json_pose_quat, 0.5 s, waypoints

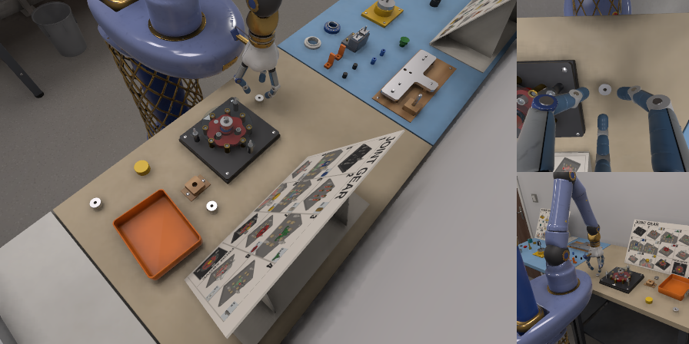R 349 29 912, -1 0 -100, 52 85 0, 48, tips 0 -32 146, 28 16 146, -28 16 147. Base. Camera 736 -418 1517, -30 36 -88, 73 68 3
{"arm": {"position": [0.349, 0.029, 0.912], "rotation": [0.006, -0.271, -0.963, 0.000], "gripper": 0.048, "thumb": [0.000, -0.032, 0.146], "index": [0.028, 0.016, 0.146], "middle": [-0.028, 0.016, 0.147]}, "base": [0.000, 0.000, 0.000]}

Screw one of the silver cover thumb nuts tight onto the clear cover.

{"arm": {"position": [0.347, 0.033, 0.884], "rotation": [0.006, -0.272, -0.962, -0.001], "gripper": 0.039, "thumb": [0.000, -0.027, 0.146], "index": [0.024, 0.014, 0.146], "middle": [-0.024, 0.014, 0.146]}}
